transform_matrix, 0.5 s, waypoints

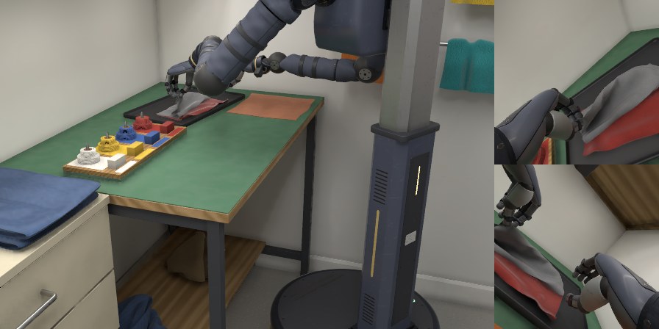R 664 18 88, 60 25 -76, 64 41 65, 33, tips 15 23 125, 21 70 125, 4 71 126, -12 71 122, -27 73 109. L 623 228 83, 18 8 -98, -89 -40 -20, 0, tips 15 -43 122, 21 -56 125, 4 -55 124, -13 -53 122, -28 -54 109. Base. Camera -973 1229 596, 72 -58 -38, -63 -78 0
right matrix: -0.477 0.642 0.601 0.664 0.875 0.412 0.254 0.018 -0.084 0.647 -0.758 0.088; gripper: 0.033; thumb: 0.015 0.023 0.125; index: 0.021 0.070 0.125; middle: 0.004 0.071 0.126; ring: -0.012 0.071 0.122; little: -0.027 0.073 0.109
left matrix: 0.411 -0.894 0.179 0.623 -0.912 -0.402 0.084 0.228 -0.003 -0.197 -0.980 0.083; gripper: 0.000; thumb: 0.015 -0.043 0.122; index: 0.021 -0.056 0.125; middle: 0.004 -0.055 0.124; ring: -0.013 -0.053 0.122; little: -0.028 -0.054 0.109
base: 0.000 0.000 0.000

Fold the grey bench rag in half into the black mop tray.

left matrix: 0.382 -0.911 0.158 0.607 -0.924 -0.377 0.061 0.209 0.003 -0.169 -0.986 0.088; thumb: 0.016 -0.050 0.120; index: 0.020 -0.051 0.123; middle: 0.004 -0.053 0.123; little: -0.027 -0.055 0.109
base: 0.000 0.000 -0.001
